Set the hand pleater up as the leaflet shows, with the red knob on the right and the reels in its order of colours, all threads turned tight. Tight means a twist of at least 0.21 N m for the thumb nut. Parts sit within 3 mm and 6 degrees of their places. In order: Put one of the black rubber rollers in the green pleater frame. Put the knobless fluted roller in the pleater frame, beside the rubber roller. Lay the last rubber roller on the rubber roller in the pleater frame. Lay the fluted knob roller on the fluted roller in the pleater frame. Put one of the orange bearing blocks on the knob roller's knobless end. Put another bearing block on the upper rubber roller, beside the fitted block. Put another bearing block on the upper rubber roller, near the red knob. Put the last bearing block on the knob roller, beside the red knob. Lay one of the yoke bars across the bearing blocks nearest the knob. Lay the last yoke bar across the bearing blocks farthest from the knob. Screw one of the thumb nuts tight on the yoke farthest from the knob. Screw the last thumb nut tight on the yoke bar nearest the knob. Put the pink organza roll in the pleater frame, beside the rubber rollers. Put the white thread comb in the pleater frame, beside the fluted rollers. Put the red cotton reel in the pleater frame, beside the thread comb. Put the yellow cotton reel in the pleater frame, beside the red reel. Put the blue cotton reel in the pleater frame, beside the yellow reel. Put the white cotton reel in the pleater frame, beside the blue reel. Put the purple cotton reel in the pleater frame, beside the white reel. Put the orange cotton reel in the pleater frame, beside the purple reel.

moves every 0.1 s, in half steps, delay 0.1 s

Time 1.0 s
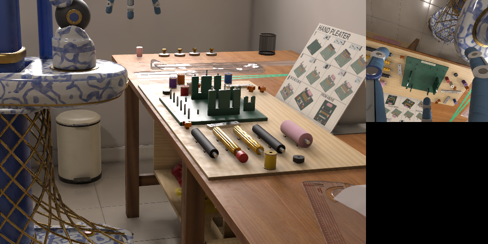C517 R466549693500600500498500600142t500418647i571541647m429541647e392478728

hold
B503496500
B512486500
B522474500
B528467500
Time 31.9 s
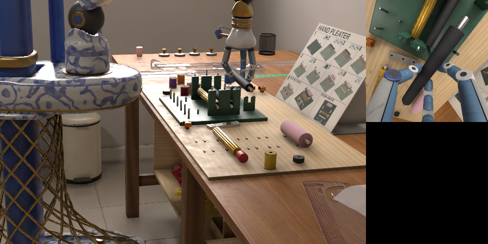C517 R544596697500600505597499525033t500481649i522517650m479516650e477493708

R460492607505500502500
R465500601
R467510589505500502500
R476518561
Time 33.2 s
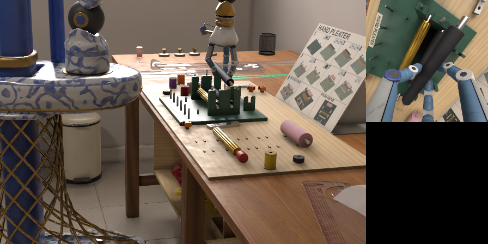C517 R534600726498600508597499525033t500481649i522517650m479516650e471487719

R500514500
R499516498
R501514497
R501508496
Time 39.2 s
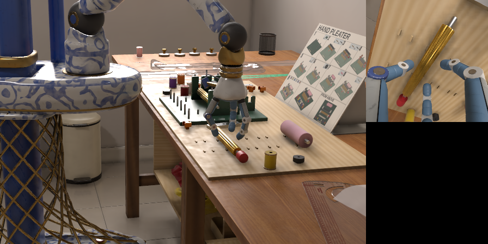C517 R535622637501600500597499525056t500464646i531518647m468518647e481513680

R500528494
R499516498
R500506500
R500500500
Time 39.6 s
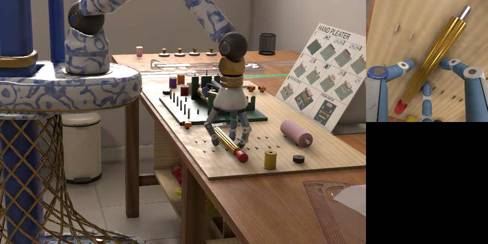C517 R535627635501600500597499525056t500464646i531518647m468518647e483518677

Rm501500500
Rt500510500i492495500m509495500
Rt500509503i494496502m507496502
Rt500513500i494496502m507496502
Rt500516498i492496501m507495501
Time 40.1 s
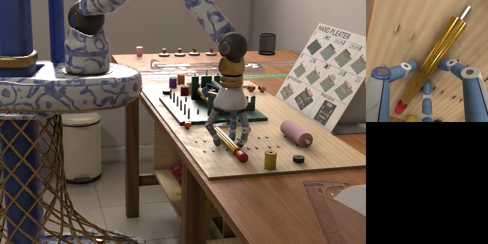C517 R535627635501600500597499525043t500472648i526515648m474515648e483517677

Rt500518495i490495499m508495500
Rt500517495i490494498m509493499
Rt500518495i490492497
Rt500518494i493491498m506493499
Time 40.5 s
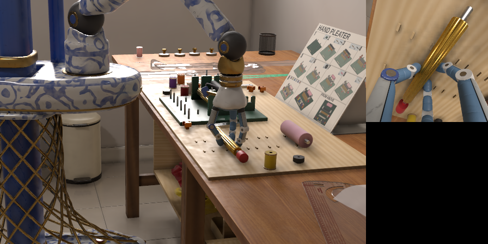C517 R535626635501600499597499525033t500479648i520515649m477515650e482517677

Rt500518493i495491498m505494499
Ri497491498m504494499
Ri498490498
Rm503494499
hold
R503502503
R503488503
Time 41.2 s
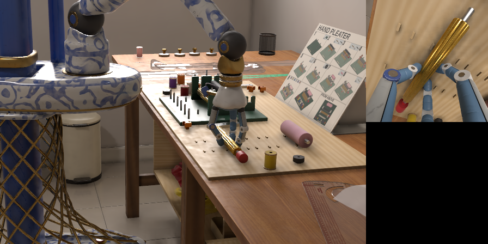C517 R535626635501600499597499525031t500480649i518515649m477515651e482517677

R503470508
R498444526503500501500
R493424547t500516493m503492499
R490420571503500501500
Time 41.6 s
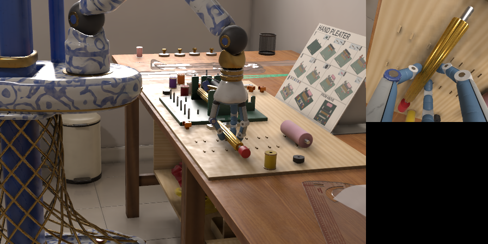C517 R535621637501600500597499525032t500481649i519516650m478516651e481513679

R487430587503500501500i496489497
R487442599503500501500
R485450604503500501500
R484456609505500502500
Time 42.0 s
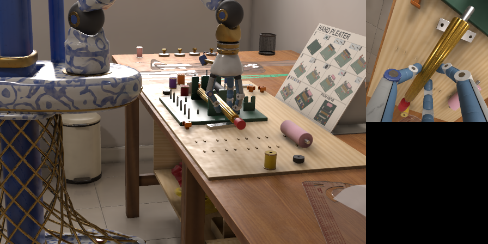C517 R533606657501600501597499525031t500481649i519516650m478516651e474496694

R484462609
R484468609
R485472611504500501500
R484476613505500502500
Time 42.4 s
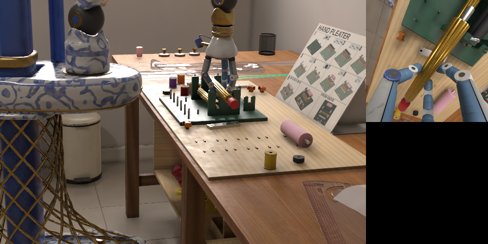C517 R530599676500600503597499525031t500481649i519516650m478516651e469490702

R486480613
R484484613503500501500
R483490611504500501500
R485500604505500502500
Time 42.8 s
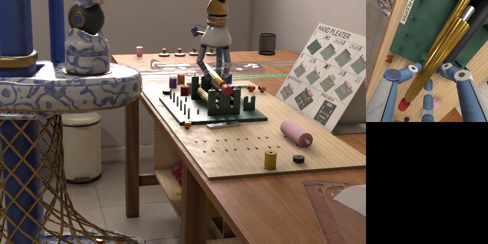C517 R526596703499600505597499525031t500481649i519516650m478516651e462483714

R489510592505500502500
R493518566
R495520535
R496514514
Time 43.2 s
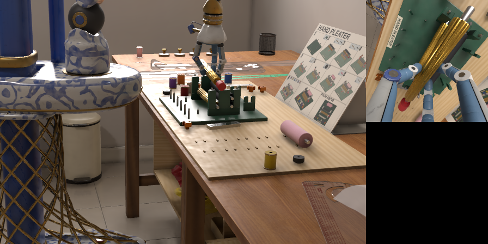C517 R524598720498600508597500525031t500481649i519516650m478516651e463483718

hold
hold
hold
hold
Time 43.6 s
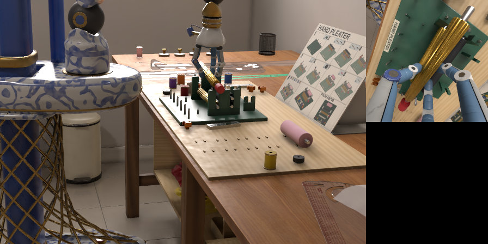C517 R524600721498600508597500525031t500481649i519516650m478516651e464483718

R502500499
R502502499497502499500
R502504499496502499500
R500504500496502499500
R500508500
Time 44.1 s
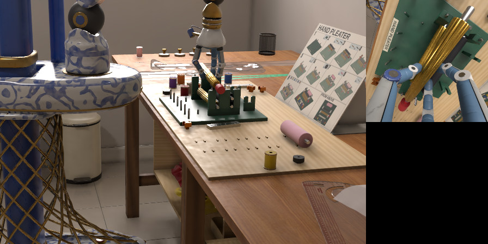C517 R524601720499600507597500524031t500481649i519516650m478516651e464484718

R500512500
R500514500
R500512500
R501506496497500499500
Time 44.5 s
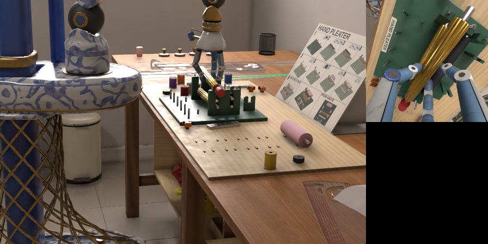C517 R524604721499600506597500523031t500481649i519516650m478516651e467485718

R501502491
R500504494493500498500
R499506498489500498500
R500506500486500496500
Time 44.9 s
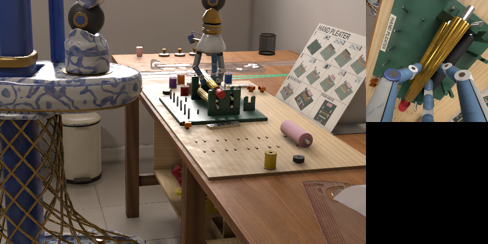C517 R525605720500600504597500523031t500481649i519516650m478516651e467485719

R500506500488500496500
hold
hold
R499498498498500501500
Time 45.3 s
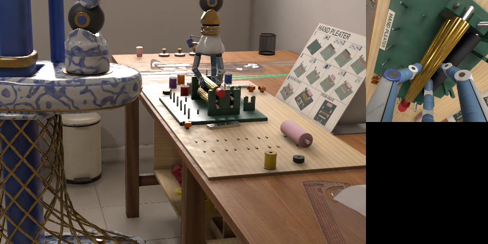C517 R525607720502600496597499523031t500481649i519516650m478516651e467485722

hold
hold
R500496500
R498498501
R499510503
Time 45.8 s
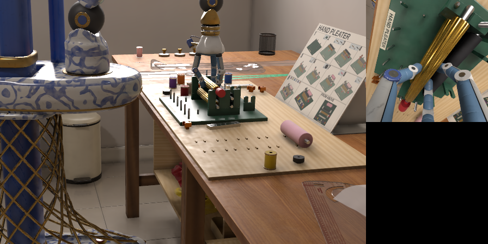C517 R525607720502600495597500523031t500481649i519516650m478517651e468485722

R498522501
R500526500
R500522500
R498514501
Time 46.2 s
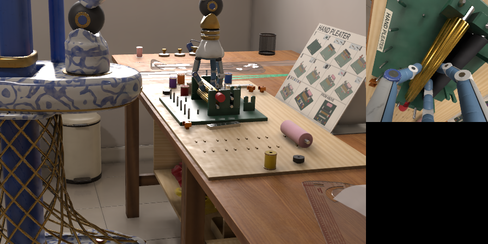C517 R525611720501600495597500523031t500481649i519516650m478517652e470487722

hold
hold
hold
R500500500t500512495i496494498m502495499
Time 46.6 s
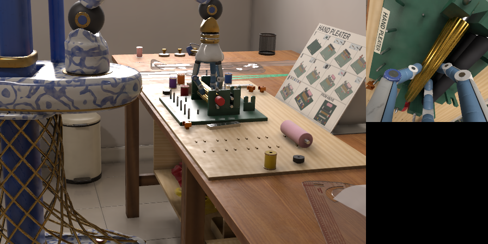C517 R524613720502600495597500523031t500481649i519516650m478517652e472488722

Rt500504499i499497500m501498500
Rt500499500i501500500m499500500
R500496500t500498500i502500500m499500500
R500484500t500498499i502501499m498501499
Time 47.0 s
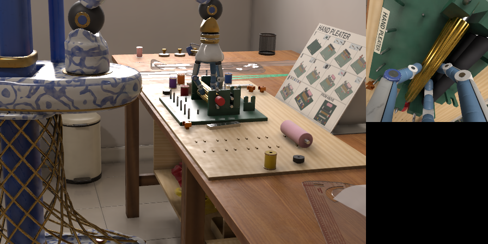C517 R524613720502600495597500523033t500480649i519517650m478517652e472488722

R501468502t500498499i503501499m497501499
R499446509500496500500t500496499i504501499m495501498
R496432520500492500500t500493499i507501498m495500497
R495436548502488499500t500489499i509502498m494500497
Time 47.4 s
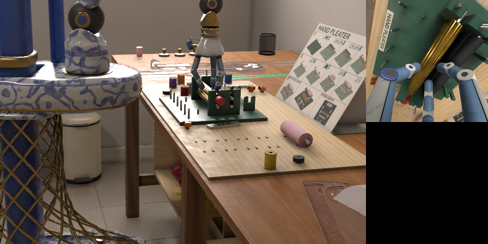C517 R524607721502600495597499524039t500477648i522518649m475518651e467485723

R493450578503484501500t500487498i512503498m492502497
R493470597503482501500t500487499i511504499m491503498
R491488604501482502500i506502500m494503499
R491502604503482501500t500496500
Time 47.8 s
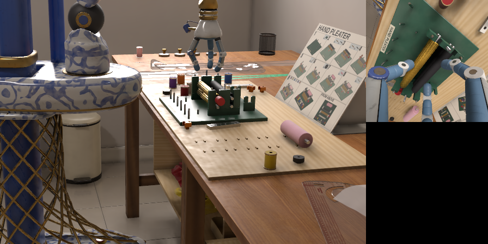C517 R523596735502600497594499534060t500463647i534520647m467519647e460481727

R491512604503482501500m499500500
R491520603503484501500
R491524603503484501500
R491530603503484501500
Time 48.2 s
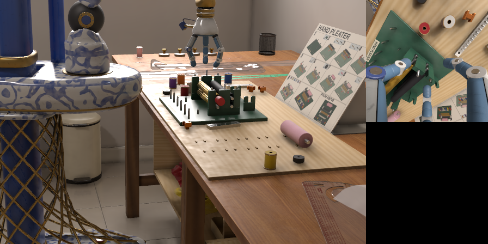C517 R521599759502600497588500547067t500459647i536521647m464521647e464484735

R490534601503484501500
R491540598503484501500
R492544594504482501500
R492548583504484501500
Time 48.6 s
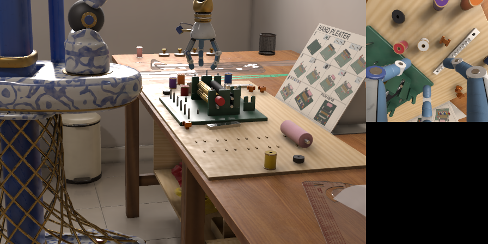C517 R519607781501600498582500557067t500459647i536521647m464520647e472490745

R494550568504486501500
R497544546502488499500
R500532523502492499500
R500516506
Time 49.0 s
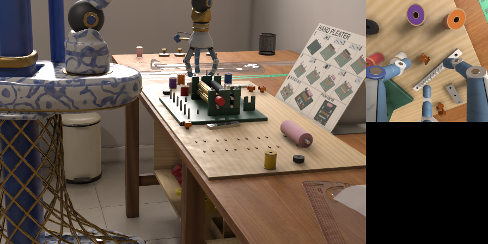C517 R518615793500600500577500564067t500459647i536521647m464520647e477496751

hold
R499500498
hold
Ri492495500m508496500
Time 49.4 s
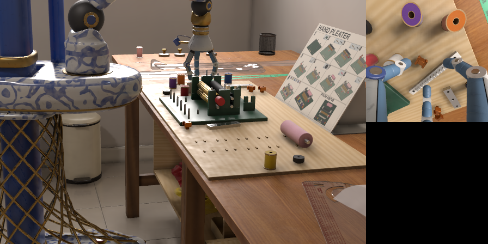C517 R518618794500600501576499565067t500459647i536521647m464520647e478497752

Ri493496502m507496502
Ri493496502m507496502
Ri492495501m508496501
Ri490494499m510495499
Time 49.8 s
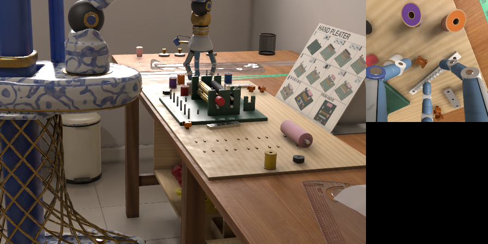C517 R518618794500600501576499565056t500459647i529517649m471517648e478497751

Ri489494498m510494499
Ri490494498m510494498
hold
hold
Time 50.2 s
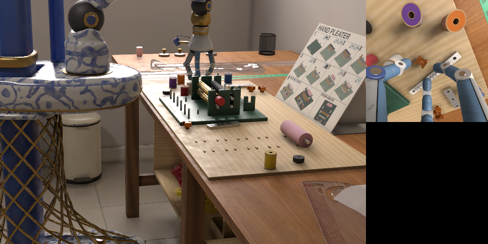C517 R518618794500600501576499565037t500459647i516509647m483510647e478497751

hold
hold
R500514500
R500530500500502500500
R499536498500504500500
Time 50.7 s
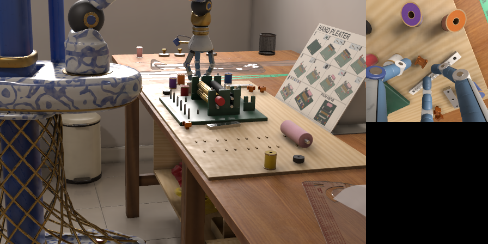C517 R518618794500600501576499565034t500459646i515508647m485509646e478497752

R499532498500504500500
R497520499
hold
hold
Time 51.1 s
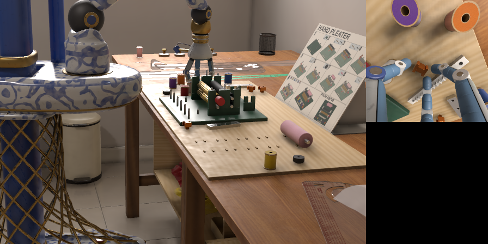C517 R518625793500600500577500563034t500459646i515508647m485509646e481501754

hold
Rt500505500i498499500m502499500
Rt500502501
Rt500502501i498499500m502499500
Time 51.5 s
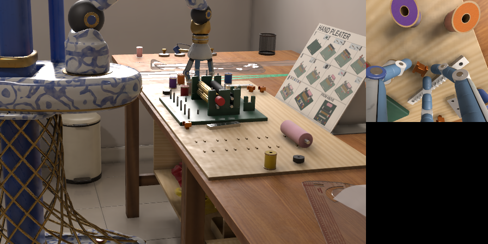C517 R518625793500600501577500563030t500461647i513508647m486508646e481501754

Rt500502501i498499500m502499500
Rt500503501i498499500m502499500
Ri498499500m502499500
Rt500503501i498499500m502499500
Rt500504501i498499500m502499500
Rt500504500i498499500m502499500
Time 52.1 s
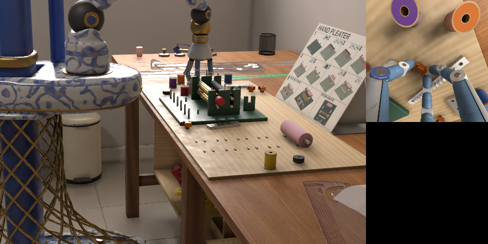C517 R518625793500600501577500563025t500464648i511506647m489507646e481501754

Rt500505500i498499500m502499500
Rt500506499m502499500
Rt500506499i498499500
R500498500t500507499i498498499m502498500
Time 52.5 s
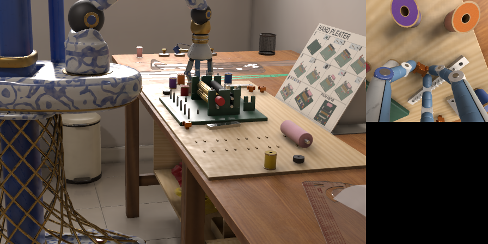C517 R518625793500600501577500563020t500469649i510506647m491506647e481501754

R500486500500504500500i497496499m502497500
R501468496500514500500i497495498m501496499e491484486
R500448477499538503500i498494498m502495499
R502436455496562506500m502494498
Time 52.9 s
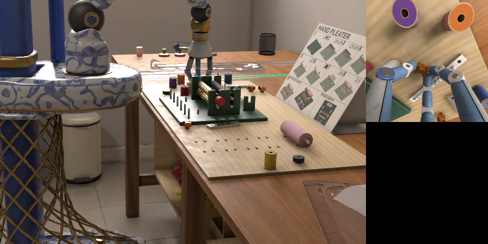C517 R518622793500600501580499560018t500470649i509506647m491506648e480499753

R503432434496580508500
R500436420497588510500
R501442409499590511500
R501448404499590511500
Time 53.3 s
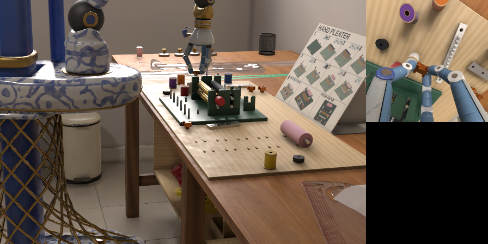C517 R518607778495600500600505504018t500469649i509505647m491505647e470489743

R502454402501592510500
R502462400503592509500
R502472402506592511500
R502482406505590509500
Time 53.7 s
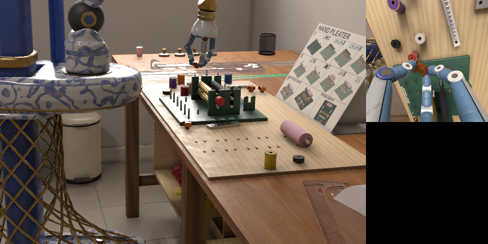C517 R518599761491599507585511449018t500469649i509505647m491505647e465484736

R500496420506584506500
R500510437506576504500
R501522460503556503500
R500524481501534502500
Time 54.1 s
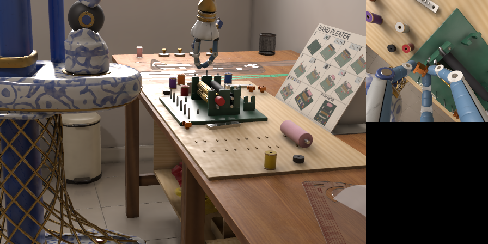C517 R518598744493598517540519410018t500469649i509505647m491505647e462482730

R500516494501516502500
hold
R500500500
R500498500499500498500
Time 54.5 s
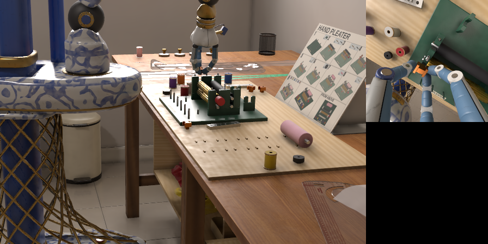C517 R519601742495598519524520405018t500469649i509505647m491505647e463483729

hold
hold
R500500500499500504500
R502502499498500507500
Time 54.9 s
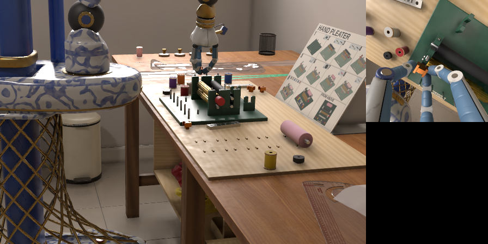C517 R519601741495598519524520405018t500469649i509505647m491505647e463483729

R504508499498500505500
R501514497499500503500
R499516498
R500516500
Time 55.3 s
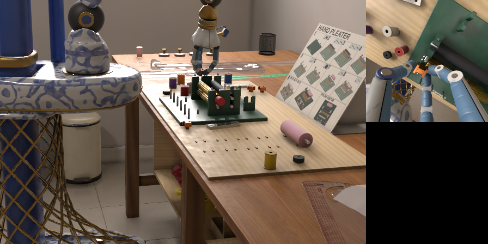C517 R519603741492598518524519405018t500469649i509505647m491505647e466484730

R501516502
R499514503
R499510503496500499500
R499504503490500497500
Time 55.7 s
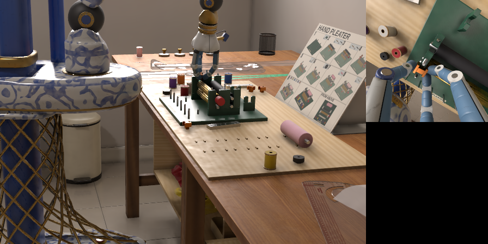C517 R519606741492598518524519405018t500469649i509505647m491505647e468485730

R499502503484500495500
R499502504479500494500
R499502504481500494500
R501500502486500496500
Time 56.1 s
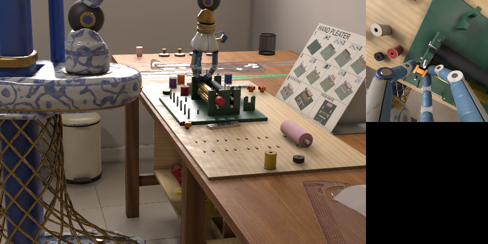C517 R519607742495600508524509403018t500469649i509505647m491505647e467485734

R500500500
hold
hold
hold
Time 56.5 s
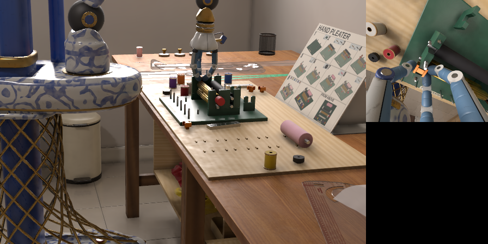C517 R519607742496600502524503403018t500469649i509505647m491505647e466485737

Rt500497499i502501500m498501500
hold
hold
Rt500497499i502501500m498501500
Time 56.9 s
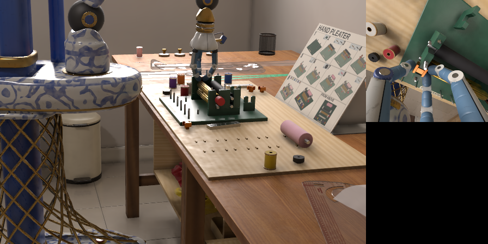C517 R519607742496600502524503403022t500466649i510506647m490505647e466485737

Rt500495500i502501500m498501500
Rt500495500i502501500m498501500
Rt500496499i502502500m498502500
Rt500497499i502502500m498502500
